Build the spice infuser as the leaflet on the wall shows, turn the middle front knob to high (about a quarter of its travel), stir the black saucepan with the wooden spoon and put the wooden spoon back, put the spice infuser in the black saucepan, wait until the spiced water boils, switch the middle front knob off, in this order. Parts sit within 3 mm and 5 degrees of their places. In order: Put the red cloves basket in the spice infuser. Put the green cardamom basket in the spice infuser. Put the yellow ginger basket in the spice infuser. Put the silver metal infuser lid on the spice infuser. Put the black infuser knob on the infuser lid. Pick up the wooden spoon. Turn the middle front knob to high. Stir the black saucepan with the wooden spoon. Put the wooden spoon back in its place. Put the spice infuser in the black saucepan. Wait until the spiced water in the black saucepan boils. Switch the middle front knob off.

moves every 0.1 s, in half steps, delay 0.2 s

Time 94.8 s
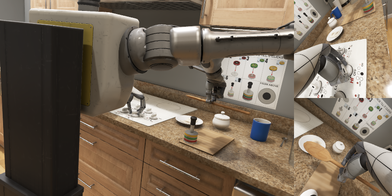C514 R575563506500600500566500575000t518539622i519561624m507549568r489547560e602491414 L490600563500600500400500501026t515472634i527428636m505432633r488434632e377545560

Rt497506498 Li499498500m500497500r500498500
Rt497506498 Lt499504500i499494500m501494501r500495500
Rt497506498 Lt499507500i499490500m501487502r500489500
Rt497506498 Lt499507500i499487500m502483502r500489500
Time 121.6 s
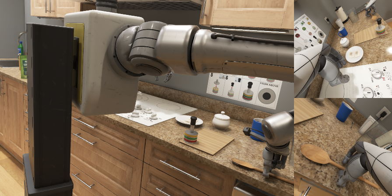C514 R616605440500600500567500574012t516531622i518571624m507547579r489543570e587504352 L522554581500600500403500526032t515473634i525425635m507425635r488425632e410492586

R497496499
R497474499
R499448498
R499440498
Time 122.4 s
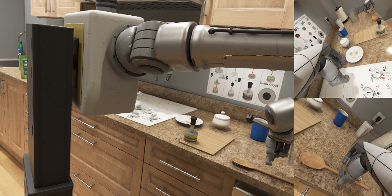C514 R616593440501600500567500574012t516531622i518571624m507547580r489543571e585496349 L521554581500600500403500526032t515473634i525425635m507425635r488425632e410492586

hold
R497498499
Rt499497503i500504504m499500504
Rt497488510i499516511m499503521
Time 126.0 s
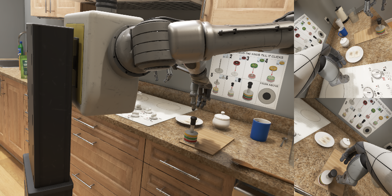C514 R556564493500600500564500577044t514521634i526581635m507581635r489543572e595487411 L522554581500600500403500526032t515473634i525425635m507425635r488425632e410492586

R493532494
R493536494
R495530493
R498524494
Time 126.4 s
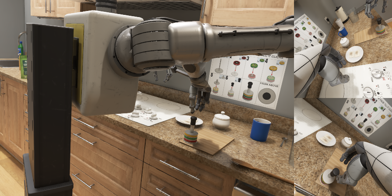C514 R555569493499600500563500578044t514521634i526581635m507581635r489543572e595491412 L521554581500600500403500526032t515473634i525425635m507425635r488425632e410492586

R499524496
R497524497e502510506
R499520498e500510506
R499512498
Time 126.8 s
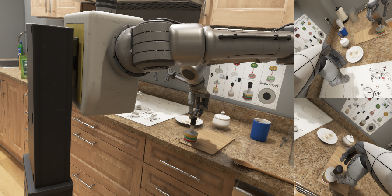C514 R555575493499600500563500577044t514521634i526581635m507581635r489543572e596495413 L521554581500600500403500526032t515473634i525425635m507425635r488425632e410492586

hold
hold
Rt500501500i500499500m500499500
Rt501504500i500495500m500495500
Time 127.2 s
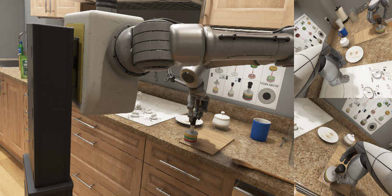C514 R555577493499600500563500577044t514521634i526581635m507581635r489543572e596496413 L521554581500600500403500526032t515473634i525425635m507425635r488425632e410492586

Rt501508500i500492500m500492500
Rt502510500i500490500m500490500
Rt502510500i500490500m500490500
Rt501508500i500495500m500495500
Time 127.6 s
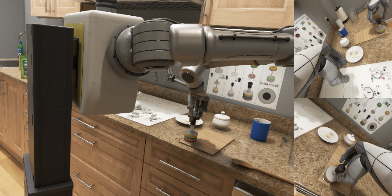C514 R555577493499600500563500577028t515528634i526573635m507572635r489543572e596496413 L521554581500600500403500526032t515473634i525425635m507425635r488425632e410492586

Rt500499500m500499500
Rt501512496i499494498m500494497r500500498
Rt503526490i498487495m499487494r500500497
Rt504537484i497482493m499482492r500500497
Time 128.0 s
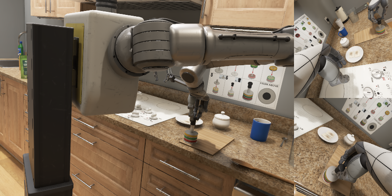C514 R555577493499600500563500577022t515531634i526568636m507569635r489543571e596496413 L521554581500600500403500526032t515473634i525425635m507425635r488425632e410492586

Rt504536484m499483492r500500497
Rt504536484i497481493m499482492r500500497
Rt504535485r500500497
Rt504534485i497482493r500500497
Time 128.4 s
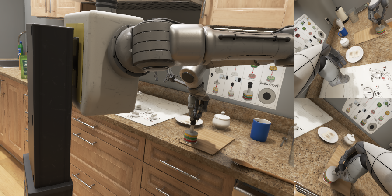C514 R555577493499600500563500577018t516533633i526567635m507568635r489543567e596496413 L521554581500600500403500526032t515473634i525425635m507425635r488425632e410492586

Rt503532487i497483494m499484493r500501497
Rt503531487i497484494m499485493r500501497
Rt503529489i497485495r500501497
Rt502528489m500486494r500501498
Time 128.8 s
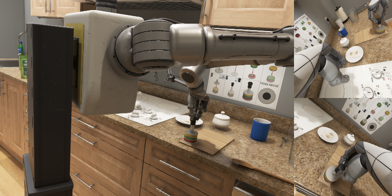C514 R555577493499600500563500577018t516533634i526567635m506567635r489544563e596496413 L521554581500600500403500526032t515473634i525425635m507425635r488425632e410492586

R500500496t502527490i498485495
Rt502527490m500487494r500502499
Rt502526490i498486495
Rt502526490
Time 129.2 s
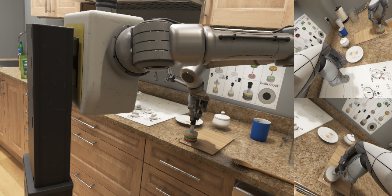C514 R555577493499600500563500577019t516533634i526567635m507567635r489546561e596496413 L521554581500600500403500526032t515473634i525425635m507425635r488425632e410492586

Rt502526491
R499492498t502527490
R501478497t502527490
R501462497t502527490
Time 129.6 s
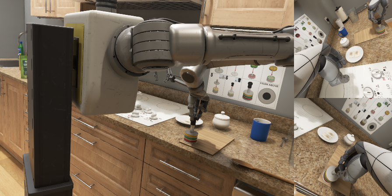C514 R555576493499600500563500577019t516532634i526567635m507567635r489547560e596496413 L521554581500600500403500526032t515473634i525425635m507425635r488425632e410492586

R497450497t502527490
R496438500t502527490
R497420503t502527490
R493414520t502527490
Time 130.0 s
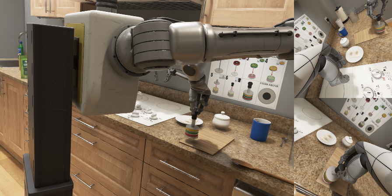C514 R555567493499600500563500577019t516532634i526567635m507567635r489547560e595489411 L522554581500600500403500526032t515473634i525425635m507425635r488425632e410492586

R483420545t502527490
R476434567t502527490
R473448581t502527490
R472458588t502527490
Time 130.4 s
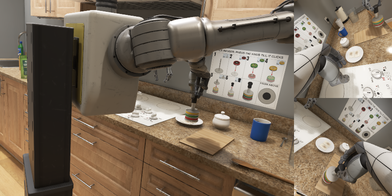C514 R552550502499600500563500577019t516532634i526567635m507567635r489547560e592478418 L521554581500600500403500526032t515473634i525425635m507425635r488425632e410492586

R470462589t502527490
R469466587502500499500t502527490
R469468587t502527490
R472468588t502527490
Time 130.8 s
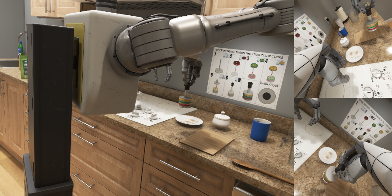C514 R546543522499600499563501577019t516532634i526567635m507567635r489547560e584475435 L522554581500600500403500526032t515473634i525425635m507425635r488425632e410492586

R473470585t502527490
R475474574t502527490
R480480555t502527490
R489486532t502527490
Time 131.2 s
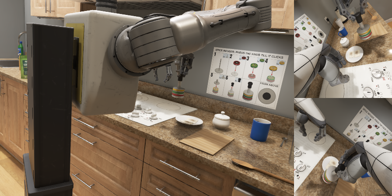C514 R540537541499600499563501577019t516532634i526567635m507567635r489547560e575474450 L521554581500600500403500526032t515473634i525425635m507425635r488425632e410492586

R495492510t502527490
R499496498t502527490i497486495
Rt502527490
Rt502527490
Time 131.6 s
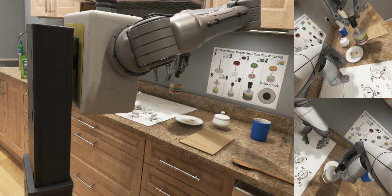C514 R538535545500600500563500577019t516532634i526567635m507567635r489547560e572473454 L521554581500600500403500526032t515473634i525425635m507425635r488425632e410492586

Rt502527490
Rt502527490 B500501500
Rt502528490 B498505500
Rt502528490 B496512500
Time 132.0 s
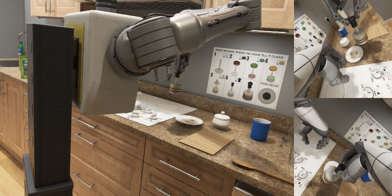C514 R539535546500600500563500577019t516532634i526567635m507567635r489547560e572474454 L521554581500600500403500526032t515473634i525425635m507425635r488425632e410492587

R496496500499502498500t502527490 B493519500
Rt502527490 B491525500
Rt502527490 B489531500
Rt502527490 B487537501
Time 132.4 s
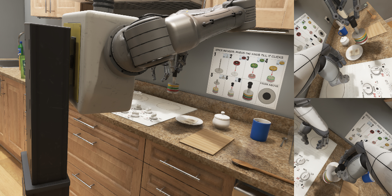C514 R533535550500600500564500577019t516532634i526567635m507567635r489547560e566473460 L516554586500600500403500526032t515473634i525425635m507425635r488425632e404491591

R500498496t502527490 B485543501
Rt502527490 B483547500
Rt502527490 B482551500
Rt502527490 B481554501
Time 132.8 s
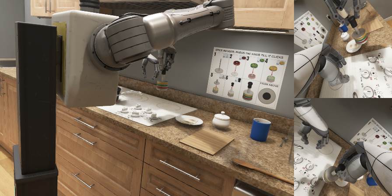C514 R518535563500600500564500577019t516532634i526567635m507567635r489547560e551473472 L501554598500600500403500526032t515473634i525425635m507425635r488425632e389491604

Rt502527490 B480558501
Rt502527490 B479560501
Rt501527490 B478561501
Rt501527490 B478561501
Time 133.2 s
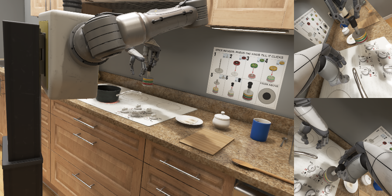C514 R498535580500600500564500577019t516532634i526567635m507567635r489547560e532473489 L481554615500600500403500526032t515473634i525425635m507425635r488425632e369492620

Rt501527490 B478561500
Rt501527490 B478560500
Rt501527490 B479558501
Rt501527490 B480556501
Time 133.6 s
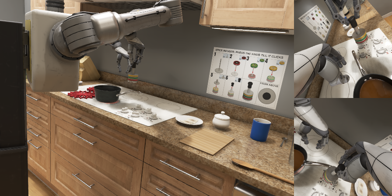C514 R476535598500600500564500577019t516532634i526567635m507567635r489547560e510473507 L459554633500600500403500526032t515473634i525425635m507425635r488425632e348492638

Rt501527490 B482553501
Rt501527490 B483549500
Rt501527490 B484545500
Rt501527490 B486539501
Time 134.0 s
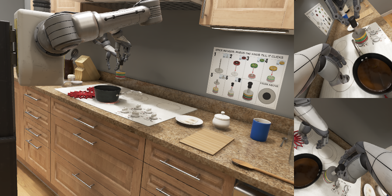C514 R457535614500600500563500577019t516532634i526567635m507567635r489547560e492473523 L440554649500600500403500525032t515473634i525425635m507425635r488425632e329492654

Rt501527490 B488534501
Rt501527490 B490528500
Rt501527490 B492522500
Rt501527490 B495515500
